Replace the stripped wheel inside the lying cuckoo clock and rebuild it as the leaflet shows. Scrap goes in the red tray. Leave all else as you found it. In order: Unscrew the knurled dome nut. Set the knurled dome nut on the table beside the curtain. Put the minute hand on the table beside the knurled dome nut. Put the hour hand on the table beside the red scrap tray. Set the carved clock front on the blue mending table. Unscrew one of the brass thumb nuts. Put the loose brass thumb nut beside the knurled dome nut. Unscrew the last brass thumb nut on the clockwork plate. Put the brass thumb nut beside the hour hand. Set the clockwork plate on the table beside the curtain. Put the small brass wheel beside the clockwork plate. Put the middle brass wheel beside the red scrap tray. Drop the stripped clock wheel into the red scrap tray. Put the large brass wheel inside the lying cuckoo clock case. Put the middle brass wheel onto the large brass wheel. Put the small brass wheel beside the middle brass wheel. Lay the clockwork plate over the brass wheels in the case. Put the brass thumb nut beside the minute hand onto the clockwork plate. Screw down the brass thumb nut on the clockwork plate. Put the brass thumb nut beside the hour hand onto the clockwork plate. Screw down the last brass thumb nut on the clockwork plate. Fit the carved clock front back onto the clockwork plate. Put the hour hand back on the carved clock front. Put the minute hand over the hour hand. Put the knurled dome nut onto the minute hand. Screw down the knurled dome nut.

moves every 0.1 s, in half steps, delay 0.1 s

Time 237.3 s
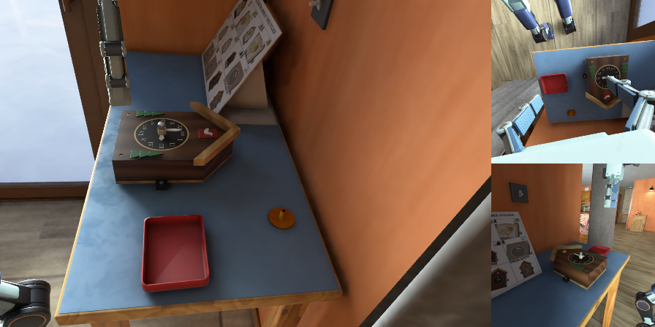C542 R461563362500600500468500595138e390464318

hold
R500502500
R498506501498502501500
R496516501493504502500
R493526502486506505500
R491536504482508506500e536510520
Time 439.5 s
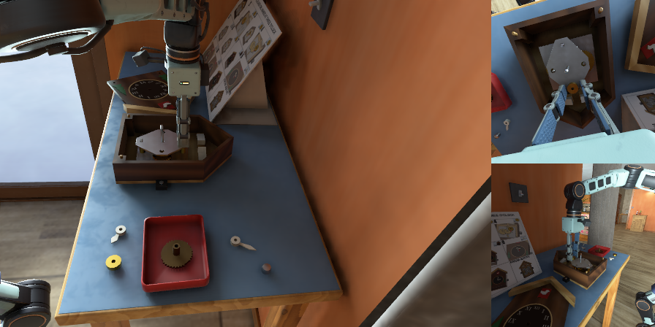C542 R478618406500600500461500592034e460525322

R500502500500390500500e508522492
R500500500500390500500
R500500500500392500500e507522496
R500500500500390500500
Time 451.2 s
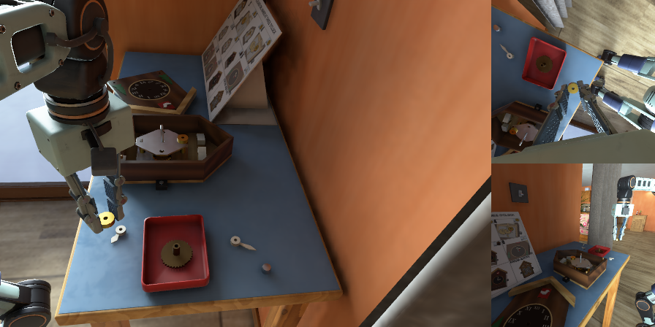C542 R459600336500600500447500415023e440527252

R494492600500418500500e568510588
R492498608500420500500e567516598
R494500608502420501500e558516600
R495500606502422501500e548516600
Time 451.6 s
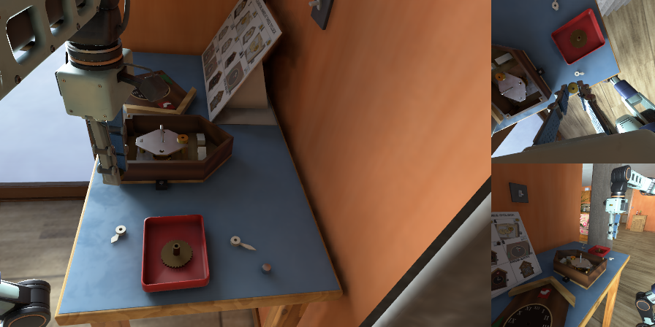C542 R458598358500600499508499400023e454529273

R495500606502422501500e540514599
R493500606502420499500e533518604
R493500606502420499500e525518602
R495502604502420501500e517516600
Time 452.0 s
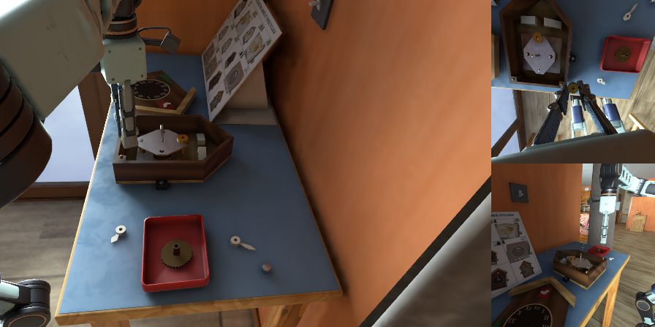C542 R457598381500600499563500422023e462533296

R495506598502422501500e510518596
R496520578502428499500e506524572
R498534553502438499500e504528547
R501554527502464499500e505536520
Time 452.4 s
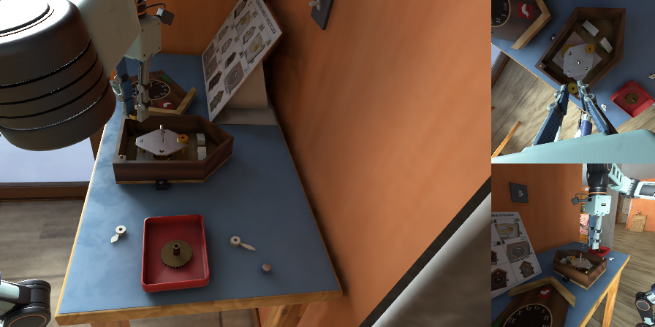C542 R455601400500600499595500469023e464538314

R500568506
R501558498
R501540498
R500520500
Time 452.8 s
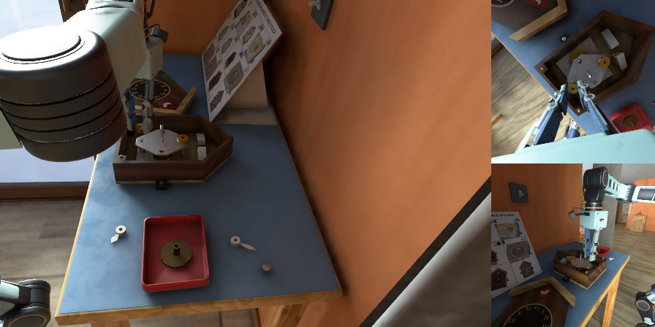C542 R456613402500600500598500478023e464543314

R500506500
hold
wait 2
R500506500
R500514500
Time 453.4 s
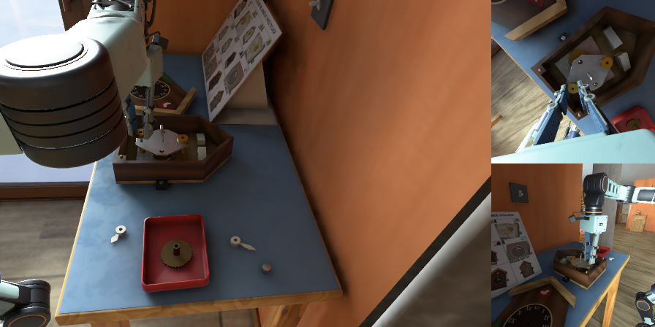C542 R456615402500600500598500478023e464544314

R500516500
R500514500e501512496
Re501510498
hold
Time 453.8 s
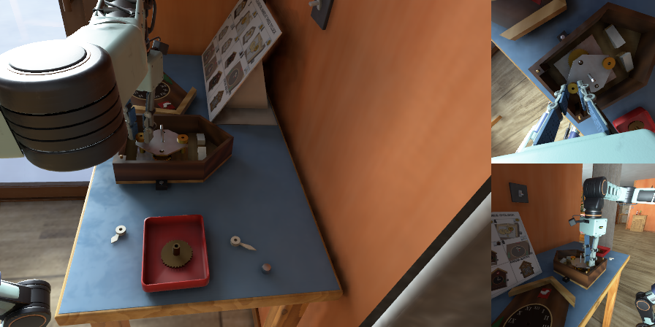C542 R456618402500600500598500478023e465546314

hold
hold
R500504500500522500500
R500504500500550500500e501498498
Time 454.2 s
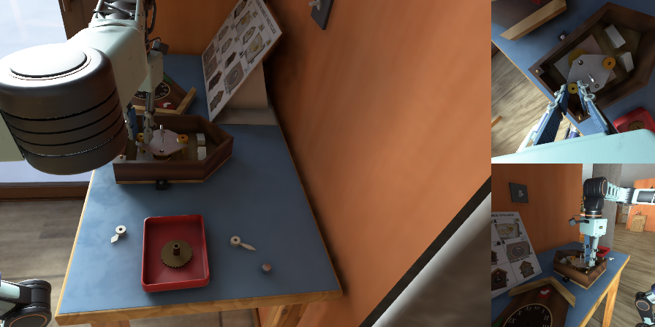C542 R456618402500600500596500471022e465545314

R500502500500578500500e501502496
R500502500500598500500
R500502500500608500500e500498500
R500502500500612500500
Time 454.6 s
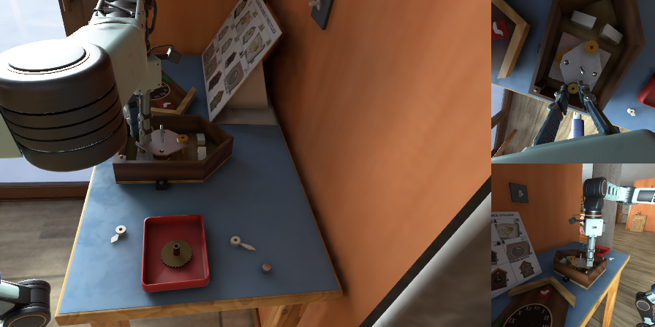C542 R456618402500600500556500417022e465545314

R500502500500612500500e499496502
R500502500500610500500
R500502500500610500500e499494504
R500502500501610498500
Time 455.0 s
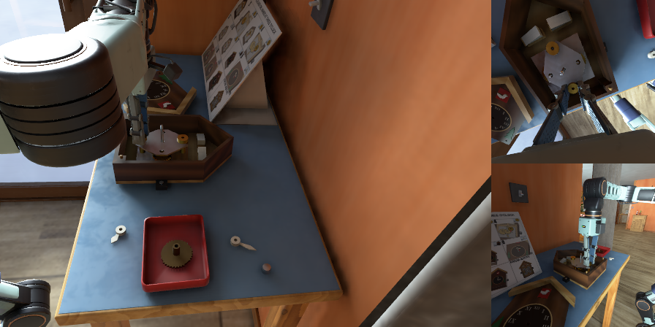C542 R456618402500600500476500403022e464543314

R500502500501610498500e499494504
R500502500500610500500
R500502500500610500500e499494504
R500502500500610500500
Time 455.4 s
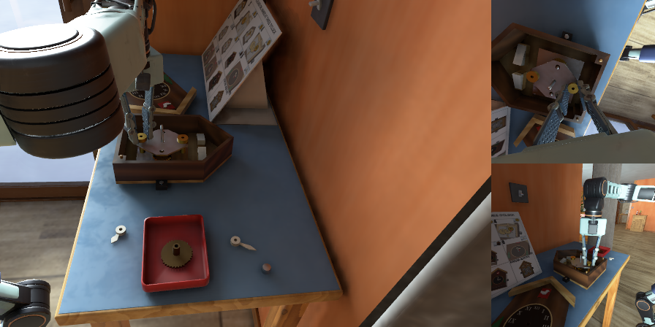C542 R456618402500600500412500452022e464541314

R500502500500612500500e498488499
R500502500500610500500e498490499
R500502500500610500500e498490499
R500502500500610500500e498488499
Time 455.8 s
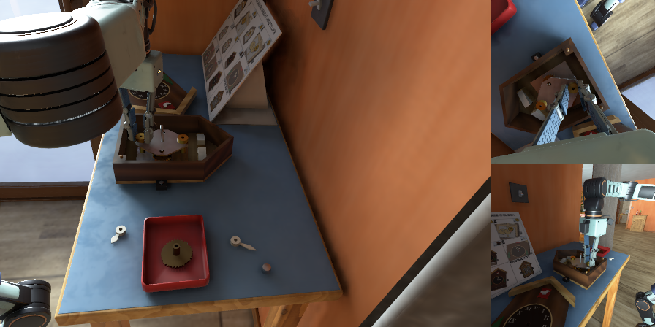C542 R456618402500600500403500523022e464539315

R500502500501610498500e498486499
R500502500501610498500e498486499
R500502500500610500500e497486503
R500502500500610500500e497486503
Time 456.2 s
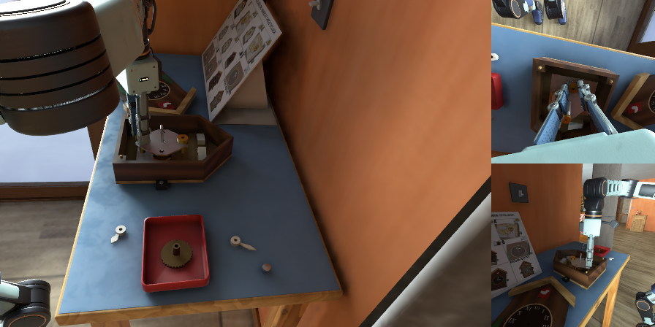C542 R456618402500600500461500592022e463535315

R500502500500612500500
R500502500500612500500e497486505
R500502500500610500500
R500502500500606500500e495484503
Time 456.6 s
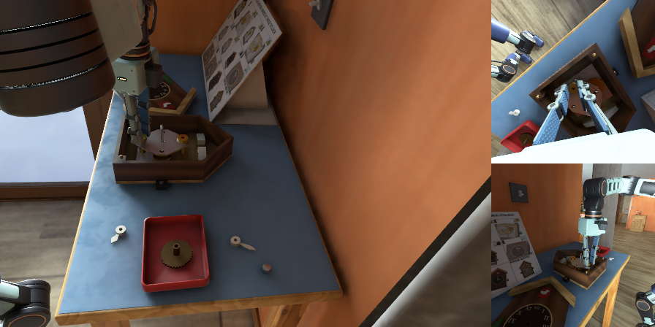C542 R456618402500600500543500590022e462531315

R500502500499588498500
R500502500498560499514e498490501
R500502500500510500512
R500502500500462500500e503510497
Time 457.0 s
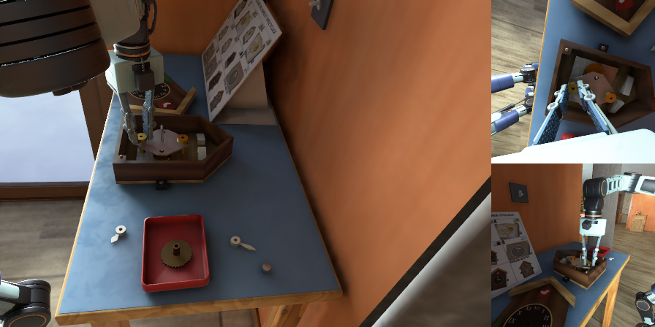C542 R455618402500600500576500565029e462529316

R500500500500424500500
R500498500500400500500e505518497
R500498500500390500500e505520495
R500500500500390500500e505520497
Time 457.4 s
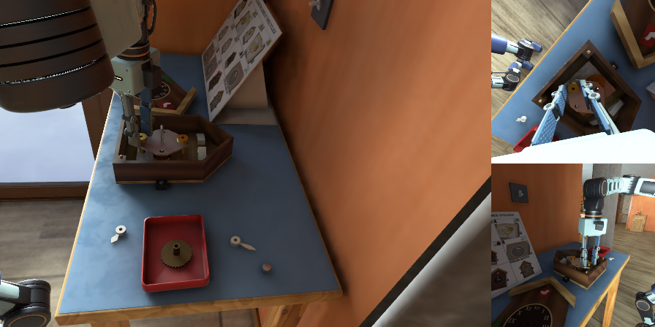C542 R455618402500600500517500598034e463532315

R500500500500390500500
R500500500499390502500e504520499
R500500500500392500500
R500502500500392500500e502514499
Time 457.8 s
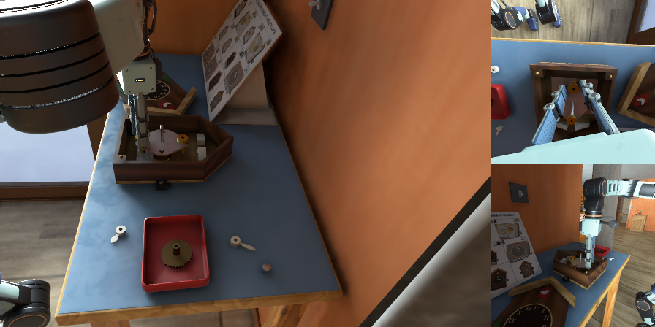C542 R455618402500600500439500579034e463536314

R500500500500390500500e503520503
R500500500498388499500
R500500500500390500500e501512502
R499500502500390500500
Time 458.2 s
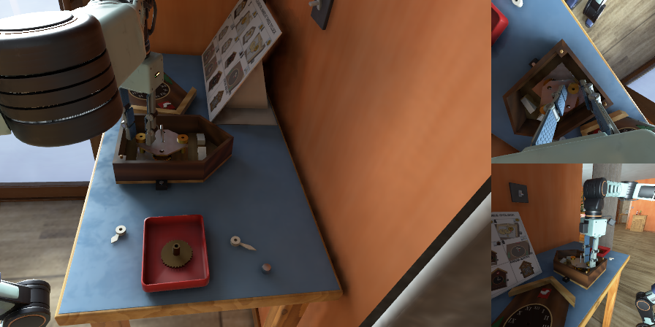C542 R455618402500600500400500508034e464539314

R502500501500390500500e502514501
R500500500500390500500
R500502500499390502500e501514502
R500500500500392500500e501516502
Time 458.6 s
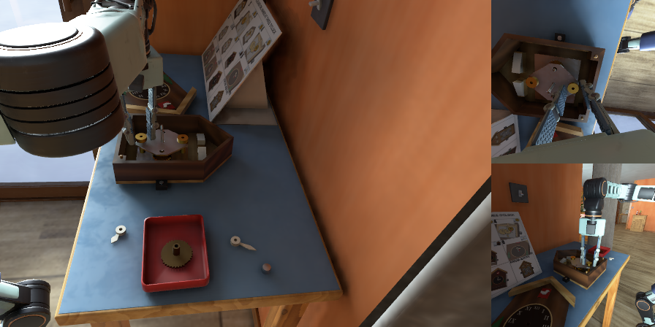C542 R456618402500600500427500431034e464541314

R500500500500390500500
R501500498500388500500e501506498
R500500500500390500500e501514502
R500500500500390500500
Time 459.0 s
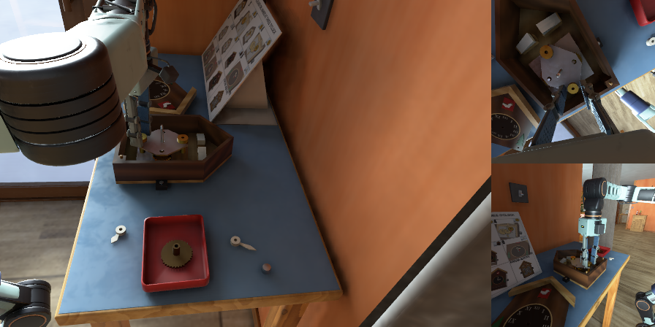C542 R456618402500600500502500400034e465544314

R500500500500390500500e501504498
R500500500500394500500e501508498
R500500500500414500500
R500500500500442500466e500504500
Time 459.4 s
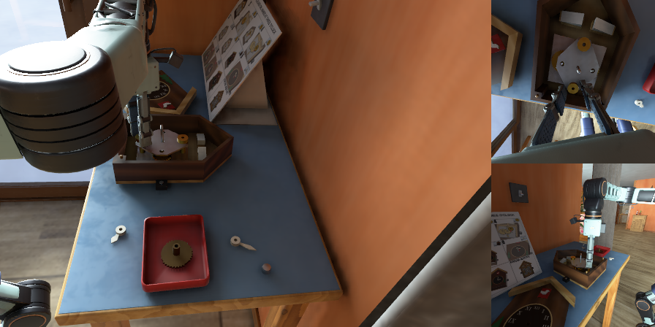C542 R456618402500600500571500429034e465545314

R500500500500490500500
R500500500500538500500e501500498
R500500500500576500500e500496500
R500500500500598500500e499496502
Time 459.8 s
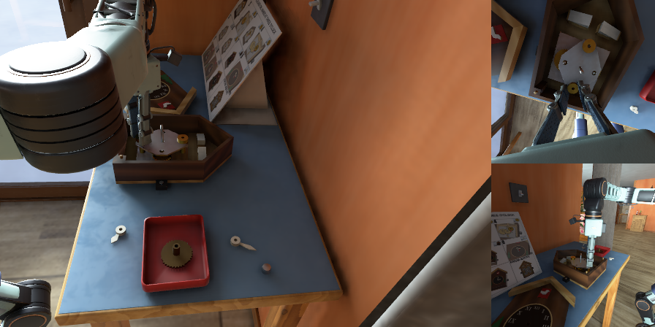C542 R455618402500600500555500417023e465545314

R500500500500608500500
R500500500500610500500e499494502
R500500500501612498500
R500500500501610498500e499494502
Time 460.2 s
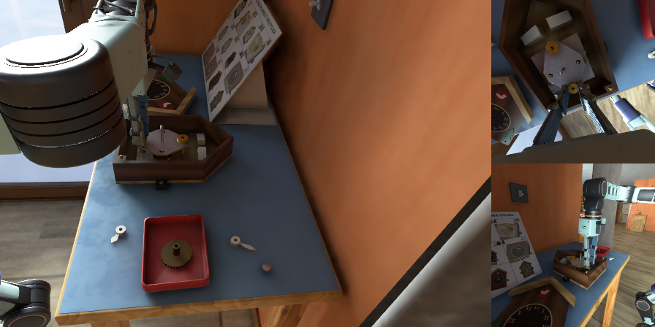C542 R455618402500600500476500403022e464543314

R500500500500610500500
R500500500500610500500e499492504
R500500500500612500500
R500500500500610500500e498488499
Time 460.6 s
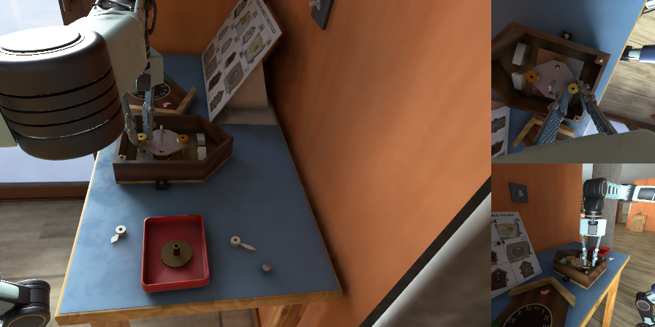C542 R455618402500600500412500453022e464541314

R500500500500610500500e498490499
R500500500500612500500e498490499
R500500500501610498500e498488499
R500500500501610498500e498488499
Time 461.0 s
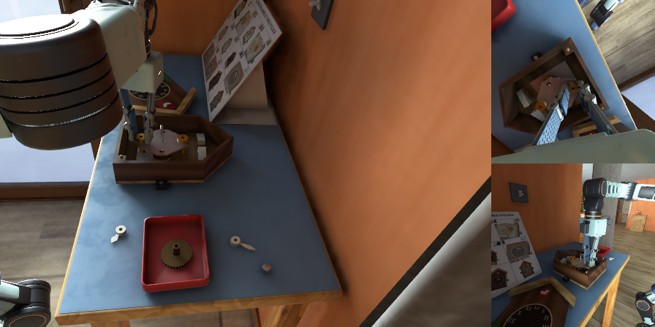C542 R456618402500600500406500534022e464538314

R500500500500610500500e498486501
R500500500498610499500e498484501
R498500499498610499500e497484503
R498500499500610500500e497486503
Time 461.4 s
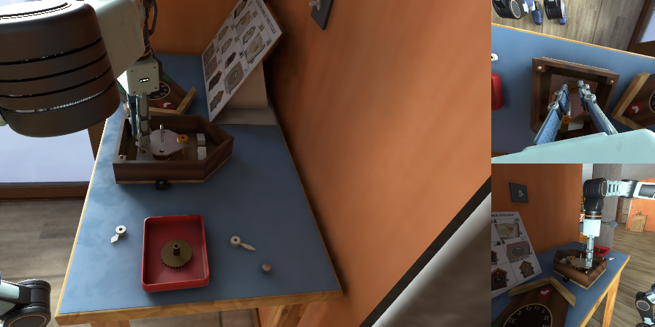C542 R456618402500600500462500592022e463535315

R498500499500610500500e497486503
R498500499498610499500e497484505
R498500499498610499500
R498500499500606500500e495482505
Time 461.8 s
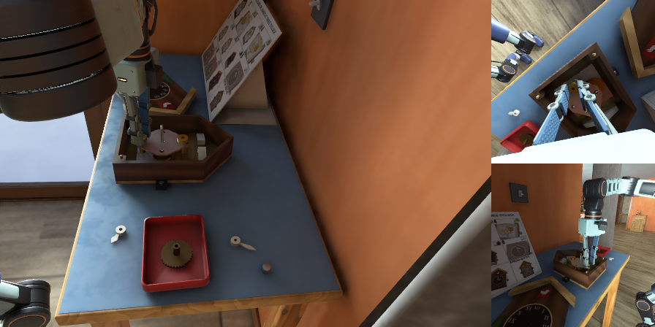C542 R456618402500600500543500590022e462531315

R498500499500586500500
R498500499498562499500e497490503
R498500499498534499500
R500500500500512500500
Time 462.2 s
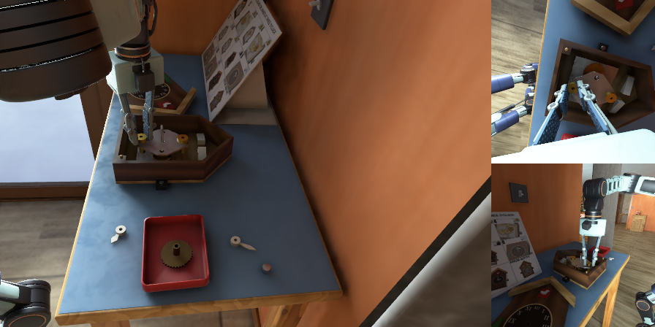C542 R456618402500600500580500560022e462529316

hold
hold
R498500499500476500515
R498500499500448500512e503510497
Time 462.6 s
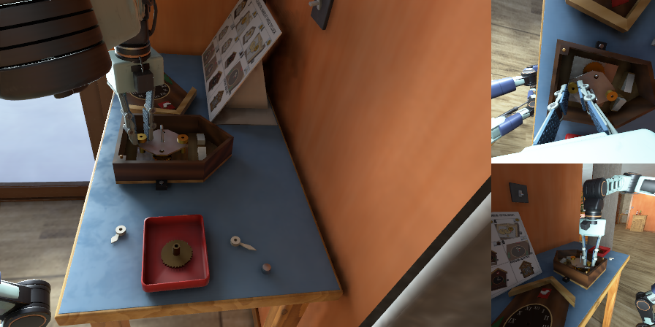C542 R456618402500600500577500564023e462529316

R498500499500422500500e505518497
R502500501500402500500e505520495
R502500501499392502500e505520497
R502500501500390500500e504520499
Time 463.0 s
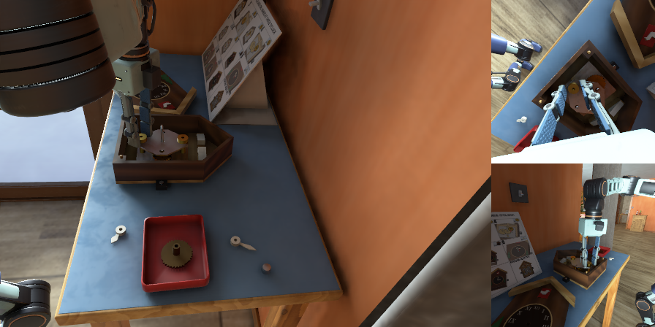C542 R455618402500600500518500598034e463533315

R500500500500390500500
R500500500500390500500e503514497
R500500500500390500500e504520501
R500502500499390502500
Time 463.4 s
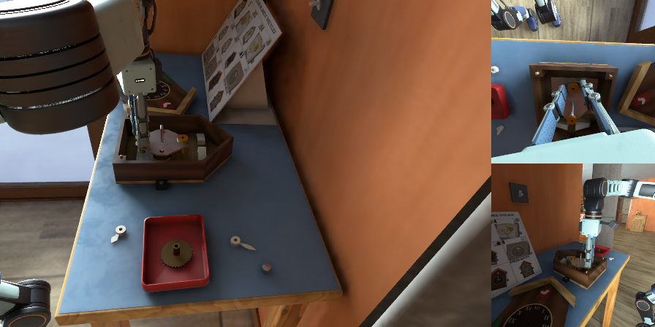C542 R456618402500600500439500579034e464537314

R500500500500390500500e502512501
R500500500500390500500e502516501
R500500500500390500500
R500500500500390500500e502512501
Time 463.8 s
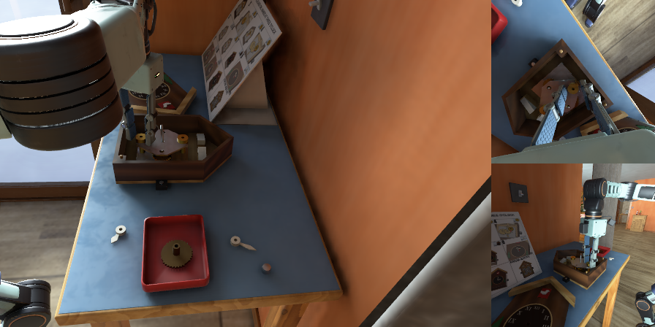C542 R456618402500600500400500508034e464539314

R500500500500390500500
R500500500500392500500e501512502
R500500500498390499500e501514502
R500500500500390500500
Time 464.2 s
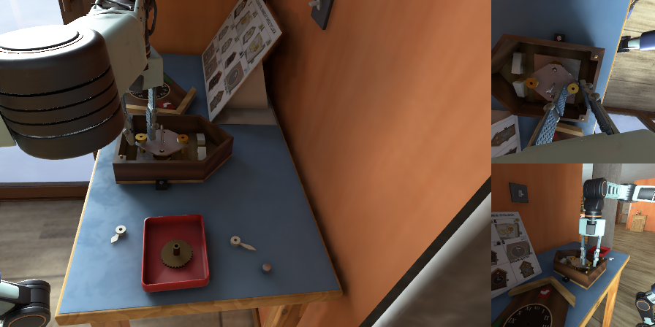C542 R455618402500600500427500431034e464542314

R500500500500390500500e501508498
R500500500500390500500e501514502
R500500500500390500500
R500500500500390500500e501504498
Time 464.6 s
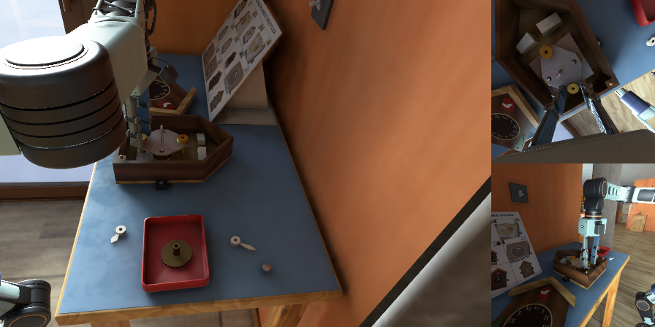C542 R455618402500600500502500400034e464544314

R500500500500390500500e501510498
R500500500500394500500e501512504
R500500500500414500500
R500500500500440500466
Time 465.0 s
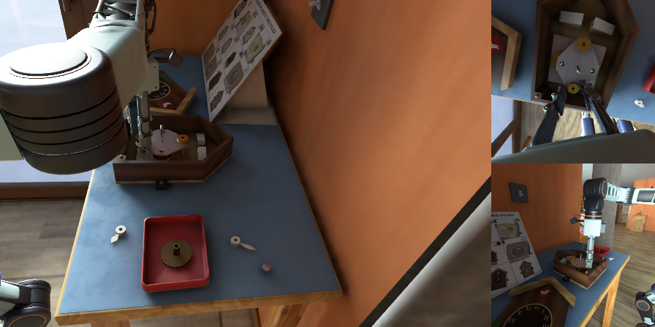C542 R455618402500600500570500429034e465545314

R500502500500490500500e499502502
R500500500500538500500e499502502
R500500500500576500500
R500500500500598500500e499494502
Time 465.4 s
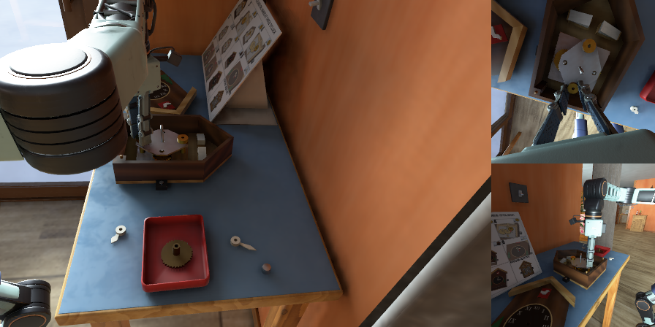C542 R455618402500600500555500417023e465544314

R500500500500608500500e500498500
R500500500500612500500e499496502
R500500500500610500500
R500500500501610498500e499490498
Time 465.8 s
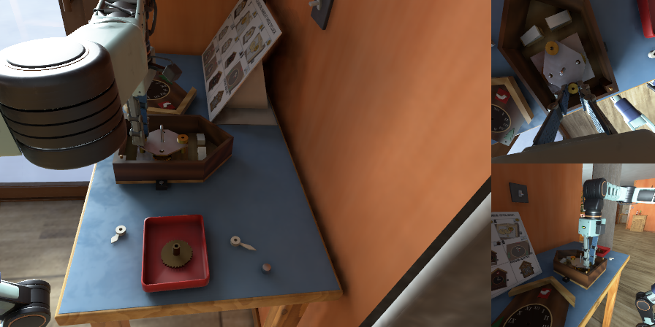C542 R455618402500600500476500403022e464543314

R500500500501610498500
R500500500500608500500e499494502
R500500500500610500500e500494500
R500500500500610500500e499492504
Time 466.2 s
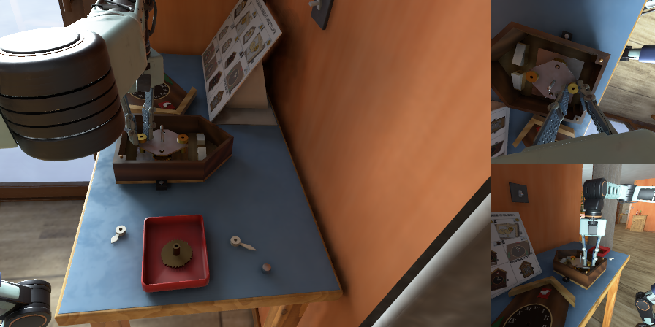C542 R455618402500600500417500444022e464542314

R500500500500610500500e498488499
R500500500501612498500e498486499
R500500500501610498500e498488499
R500500500500610500500e498486499
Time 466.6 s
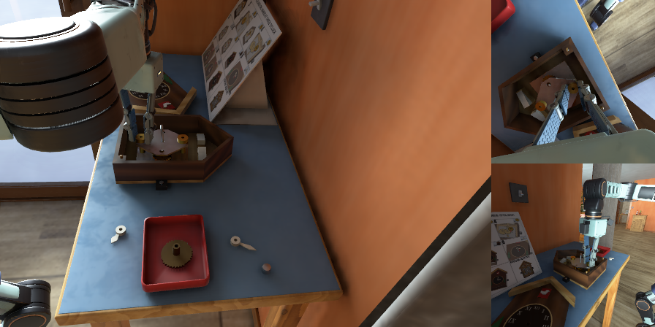C542 R456618402500600500406500533022e464539314

R500500500500610500500e498486499
R500500500500610500500e498486501
R500500500500612500500e497486503
R498500499498612499500e497486503
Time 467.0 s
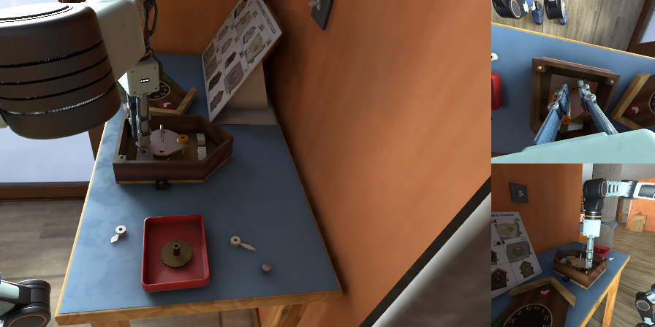C542 R456618402500600500462500592022e463536315

R498500499499610498500e497486503
R498500499499610498500
R500500500500610500500e497484505
R500500500500606500500
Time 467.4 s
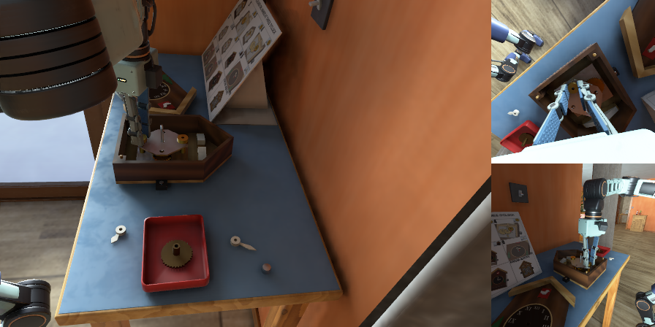C542 R456618402500600500542500591022e463532315

R500500500500588500500e497490503
R500500500500560500515
R500500500500512500512
R500500500500462500500
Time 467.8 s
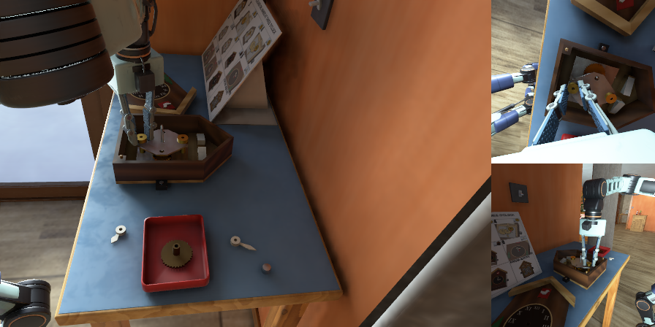C542 R456618402500600500576500565035e462530316

R500500500500424500500e504518499
R500500500500400500500
R500500500500392500500e505520497
R500500500500390500500
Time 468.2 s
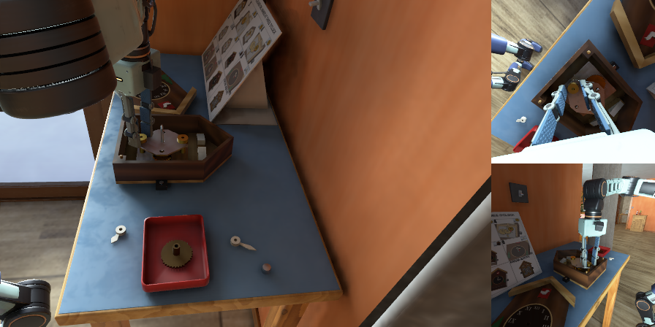C542 R455618402500600500518500598034e463534315

R500500500499390502500e503514497
R500500500500390500500e503516497
R500500500500390500500e503516497
R500500500500390500500e502514499
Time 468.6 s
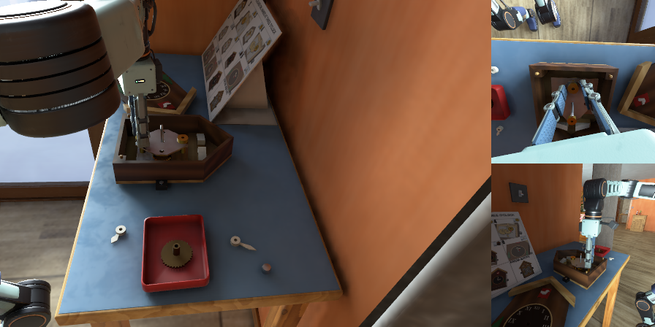C542 R455618402500600500439500579034e463537314

R500500500500390500500e502512499
R500500500498390499500e502512499
R500500500498390499500e502512501
R499500502499390502500e502514501
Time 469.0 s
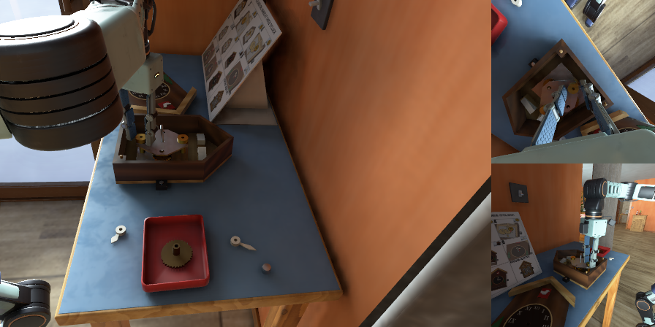C542 R455618402500600500400500508034e464540314

R500500500499390502500
R500502500500388500500e501514502
R500500500500390500500
R500500500500390500500e501508498
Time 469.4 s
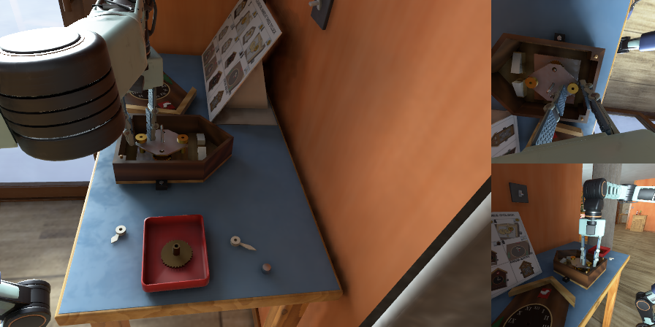C542 R455619402500600500428500431034e464542314

R500500500500390500500e501508496
R500500500500390500500e501514502
R502500501500390500500
R500502500500390500500e501506498
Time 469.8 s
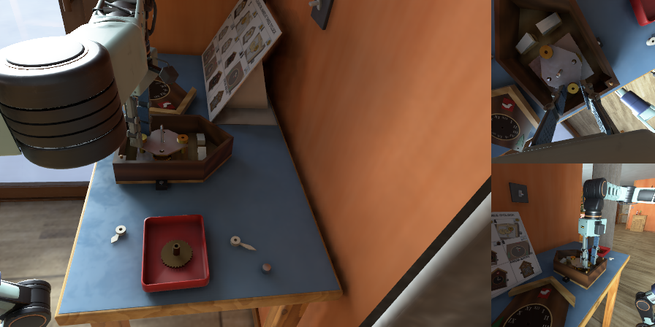C542 R455618402500600500502500400034e464544314

R500500500500390500500e501508498
R500500500500390500500e501508498
R500498500500390500500e501508498
R500500500500394500500
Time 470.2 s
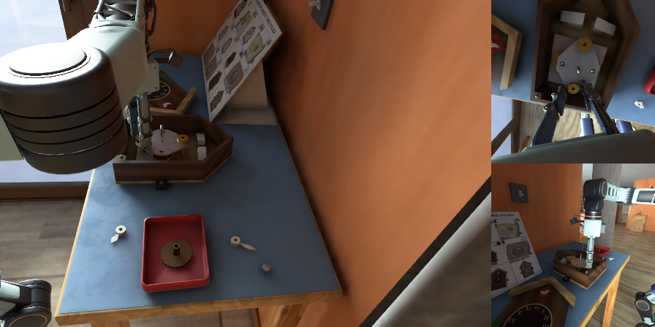C542 R455618402500600500575500434034e465546314

R500500500500412500500e501506504
R500500500500436500500
R500502500499466502500
hold
